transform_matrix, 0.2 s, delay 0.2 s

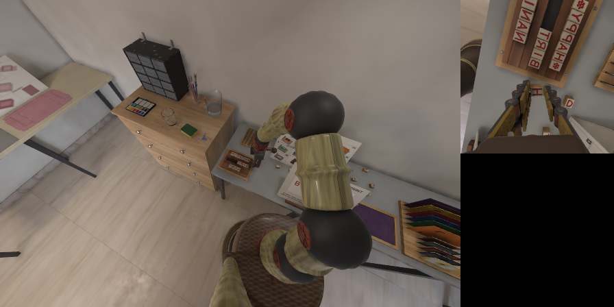R 504 90 83, 0 -2 -100, 100 5 0, 25. Base. Camera 44 201 960, 50 6 -86, 12 -99 0
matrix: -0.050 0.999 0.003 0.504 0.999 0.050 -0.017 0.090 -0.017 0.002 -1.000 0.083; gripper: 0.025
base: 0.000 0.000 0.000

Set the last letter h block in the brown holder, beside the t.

matrix: 0.261 0.965 -0.004 0.521 0.965 -0.261 -0.008 0.189 -0.009 -0.002 -1.000 0.092; gripper: 0.020
